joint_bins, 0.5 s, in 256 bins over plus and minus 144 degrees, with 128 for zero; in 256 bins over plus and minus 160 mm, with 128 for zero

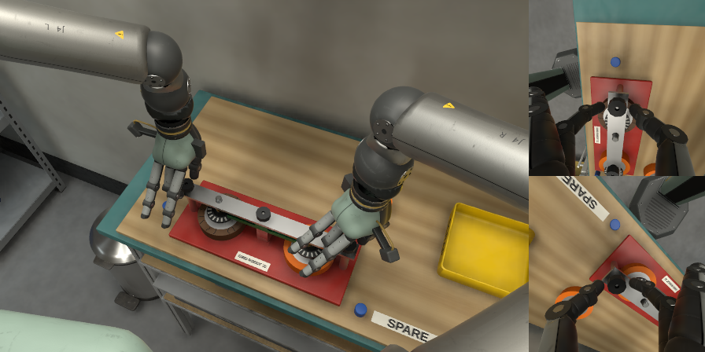R joints 90 58 -108 111 -72 -2 20, 453 -296 125, -3 7 -100, -53 85 8, 35, tips 0 -28 145, 23 99 132, 0 26 147, -23 99 132. L joints 102 2 -128 81 -57 22 -27, 541 23 125, -8 2 -100, 96 -28 -8, 35, tips 0 27 145, 23 -101 131, 0 -25 146, -23 -102 129. Torso joints 891. Base. Camera 80 -229 838, 57 12 -82, 16 -99 -4

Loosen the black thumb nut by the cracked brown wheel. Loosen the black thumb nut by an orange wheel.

125 131 132 132 129 122 185 72 128 128 128 128 127 129 128 128 128 128 128 128 128 127 128 130 127 124 76 71 128 128 128 128 128 128 128 128 128 128 128 128 128 128 128 128
